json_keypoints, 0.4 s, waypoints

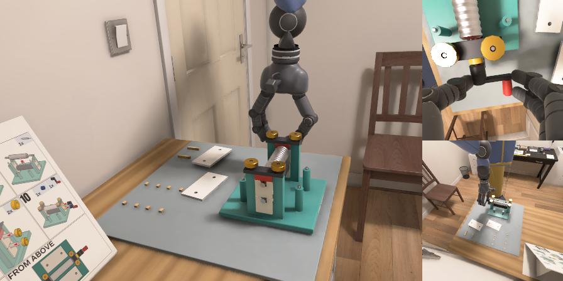R 662 -165 109, 5 -4 -100, 83 -55 6, 60, tips 0 -41 176, 15 39 178, -15 44 178. Camera 778 612 429, 7 -92 -38, -100 -4 -8
{"arm": {"points": [656.0, -159.5, 228.7, 628.2, -142.7, 106.3, 695.2, -186.9, 111.5], "thumb": [0.0, -41.4, 175.9], "index": [15.2, 39.0, 177.7], "middle": [-15.2, 44.0, 177.6]}}

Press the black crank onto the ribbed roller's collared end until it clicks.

{"arm": {"points": [657.4, -156.2, 228.4, 635.8, -143.2, 106.5, 690.7, -179.5, 110.7], "thumb": [0.0, -10.9, 167.1], "index": [15.2, 13.2, 170.8], "middle": [-15.2, 20.1, 172.7]}}
